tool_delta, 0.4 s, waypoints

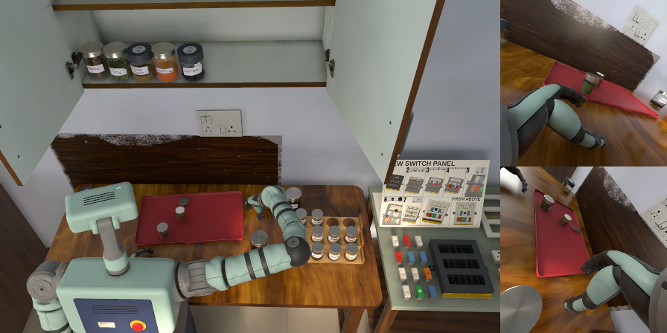R -34 1380 1044, 1 100 0, -69 1 72, 58, tips 13 4 105, 17 74 105, 3 75 106. L -461 1519 924, 92 34 21, 23 0 -97, 66, tips 13 0 104, 18 -78 105, 4 -79 105. Base. Camera 2267, -3 73 69, 100 4 0

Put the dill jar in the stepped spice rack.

R586594498499501450501t500500500i500500500m500500500 L500500500500500500501t500500500i500500500m500500500 B500500500
